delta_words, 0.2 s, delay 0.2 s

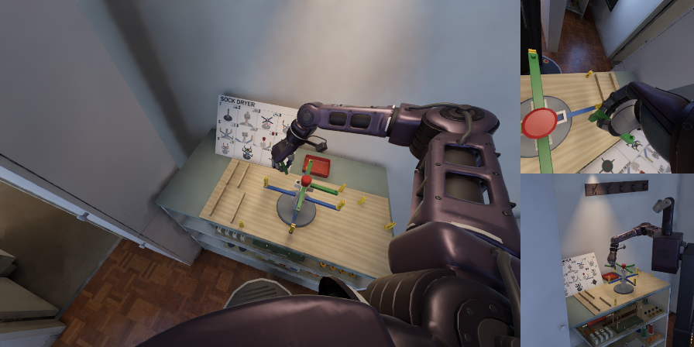R 83 470 377, 18 98 10, -94 21 -29, 7, tips 13 29 104, 21 48 105, 6 48 105, -8 36 47, -18 35 43. Base. Camera 711, 0 80 60, 100 0 0

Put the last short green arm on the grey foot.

R right 22 up 12 near 23 tipnear 4 ccw 30 tipleft 7 close 7t502519492i497491496m499490495r500499500l501499501 B500500500
